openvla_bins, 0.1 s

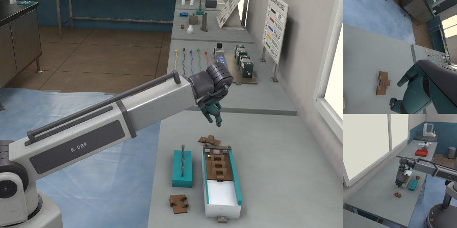R 151 26 1319, 37 80 48, -51 -25 82, 13, tips 15 25 122, 15 70 123, 7 36 87, -9 32 78, -18 32 70. Base. Camera 1583, 4 -90 -44

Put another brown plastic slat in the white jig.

128 127 136 131 107 123 34 128 128 128 128 128 128 128 128 128 128 128 128 128 128 128 128 128 128
